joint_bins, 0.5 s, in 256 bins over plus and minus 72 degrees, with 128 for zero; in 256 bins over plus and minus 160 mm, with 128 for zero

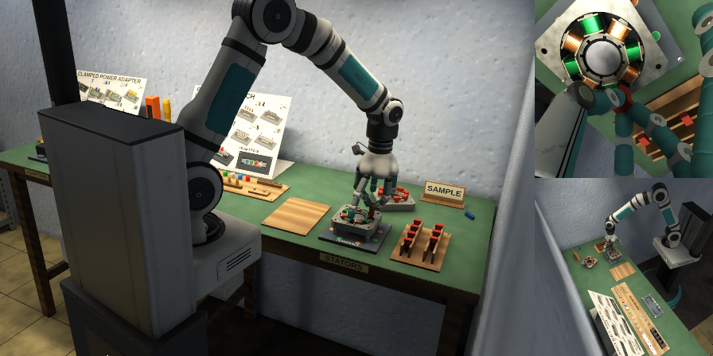R joints 22 23 107 1 51 59, 533 -185 104, -1 1 -100, 16 -99 -1, 8, tips 0 -12 145, 90 -29 145, 7 10 145, -7 10 145, -90 -29 145. Torso joints 630. Base. Camera -477 -632 644, 72 57 -40, 62 -78 0

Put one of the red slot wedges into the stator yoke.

128 133 129 127 122 129 0 128 121 133 128 128 128 131 133 132 125 133 132 128 128 128 128 128 128 128
